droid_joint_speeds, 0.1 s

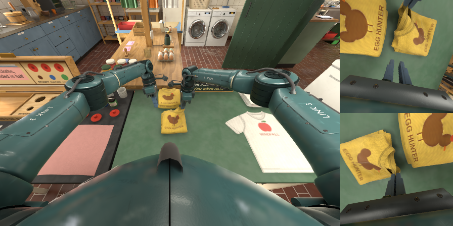R joints 83 12 -104 55 -81 72 -48, 565 -77 62, -6 8 -100, 100 -1 -6, 2. L joints 79 4 -96 29 108 -88 -64, 567 79 79, -29 -19 -94, -96 -1 30, 14. Torso joints 446. Base. Head 0 50. Camera 106 0 549, 64 0 -77, 0 -100 0

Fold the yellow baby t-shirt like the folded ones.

[-0.12, -0.35, 0.07, -0.78, 0.14, 0.22, -0.42, 1.00, 0.00, 0.01, 0.00, 0.00, 0.00, 0.00, 0.00, 0.87, 0.000, 0.000, 0.000, 0.00, 0.00, 0.00]
